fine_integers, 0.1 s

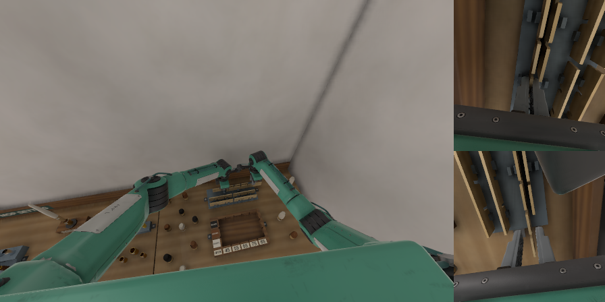R 615 -221 74, 0 0 -100, 100 10 0, 20. L 610 -43 33, 0 0 -100, -100 -9 0, 3. Base. Head -6 47. Camera 136 -11 881, 68 -7 -73, -11 -99 0
61482,-22101,7407,-21094,-23203,-11,2004,60983,-4274,3332,23198,-21180,35,308,0,0,0,-1108,8199

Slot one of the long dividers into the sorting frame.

61487,-22079,7411,-21096,-23205,-2,2004,60926,-4244,3850,23200,-21186,25,0,-9,-2,-4,-1113,8200
